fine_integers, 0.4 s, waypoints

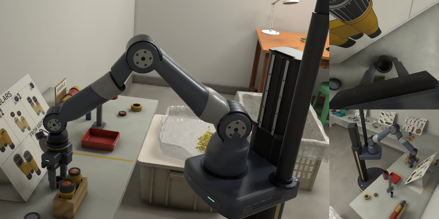R 558 -243 800, 1 0 -100, -77 -64 -1, 52. Base. Camera 878 844 1579, -50 -76 -41, -85 52 8
55775,-24287,79997,-28435,13244,-76,5244,0,0,0

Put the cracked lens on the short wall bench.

55328,-22359,88898,-28606,12875,-95,5244,-2,5,0
